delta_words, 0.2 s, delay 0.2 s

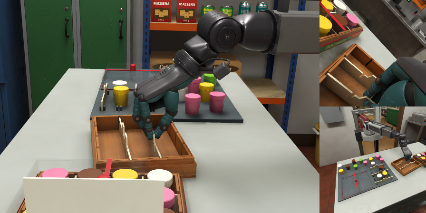R -3 305 722, -5 100 3, -98 -4 -18, 0, tips 15 41 121, 23 55 121, 6 55 123, -8 28 65, -17 31 57. Base. Camera 1240, 1 33 94, 100 -3 0

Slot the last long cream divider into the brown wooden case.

R right 1 down 3t500509496i499497499m500495498r500500499l501500501 B500500500
